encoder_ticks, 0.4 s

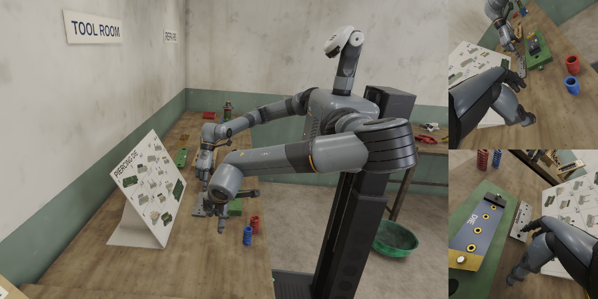R joints 48 47 -59 105 73 -61 -18, 527 -53 54, -3 -15 -99, 21 97 -15, 71, tips 17 -13 122, 29 105 124, 6 43 75, -13 41 66. L joints 45 104 -64 124 125 -38 -56, 441 299 112, 1 0 -100, -36 93 0, 64, tips 16 -6 124, 27 -86 125, 6 -87 124, -13 -40 66. Torso joints 684. Base. Camera 385 976 633, 7 -92 -38, -99 -10 6
2591,2588,1372,3248,2877,1350,1847,71,17,-13,122,29,105,124,6,43,75,-13,41,66,2565,3227,1316,3464,3465,1611,1412,64,16,-6,124,27,-86,125,6,-87,124,-13,-40,66,684,0,0,2048

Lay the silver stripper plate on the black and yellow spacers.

2585,2581,1366,3236,2871,1359,1840,55,17,-2,124,28,94,125,6,43,75,-13,40,66,2565,3227,1316,3464,3465,1611,1412,63,17,-7,124,27,-86,125,6,-86,125,-13,-40,66,684,0,0,2048
